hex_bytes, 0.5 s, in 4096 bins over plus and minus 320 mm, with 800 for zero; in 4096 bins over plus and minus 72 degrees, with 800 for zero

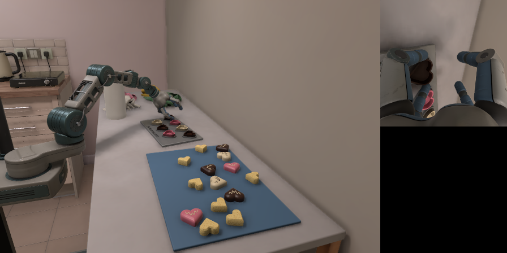R -93 454 1464, 63 71 31, 76 -50 -41, 88, tips 0 -56 157, 51 0 157, 0 51 157, -59 0 158. Base. Camera 517, 0 35 94, 100 -1 0

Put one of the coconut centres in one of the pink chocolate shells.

8038067F88008008005518007ED7FF8398008008008318017EB800800800800800
